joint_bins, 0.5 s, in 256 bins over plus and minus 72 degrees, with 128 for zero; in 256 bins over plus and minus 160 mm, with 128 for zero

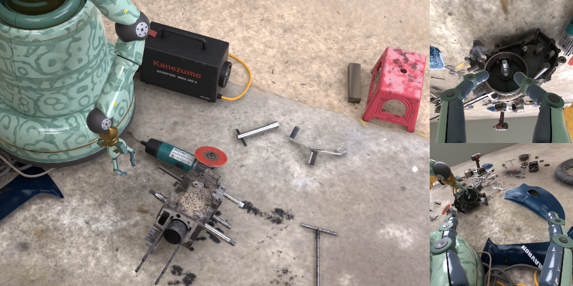R joints 10 25 -5 90 105 -66 -1, 373 -117 391, 29 92 -24, 93 -34 -16, 83, tips 0 -50 96, 0 49 97. L joints 3 32 -15 81 -2 -59 9, 268 363 221, 8 44 -90, -96 29 6, 24, tips 0 18 97, 0 -17 97. Torso joints 9. Camera 1202 845 1741, -58 -15 -80, -32 95 5

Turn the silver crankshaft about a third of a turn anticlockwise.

128 128 128 128 128 128 128 255 128 128 128 128 128 128 133 129 124 122 132 127 118 76 128 128 128 128 128 128 128
